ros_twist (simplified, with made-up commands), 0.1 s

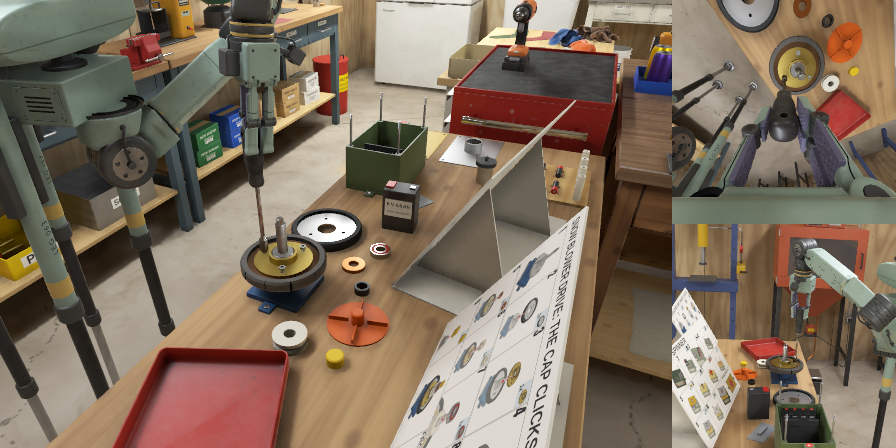R 563 -110 281, -5 -12 -99, 70 -71 5, 31. Base. Camera 857 -794 570, -20 83 -53, 98 22 -2

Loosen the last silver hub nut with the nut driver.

twist: {linear: {x: -0.017, y: 0.005, z: 0.001}, angular: {x: -0.07, y: 0.07, z: 2.02}}
gripper: {position: 0.022}
cmd_vel: {linear: {x: 0.000, y: 0.000}, angular: {z: 0.00}}
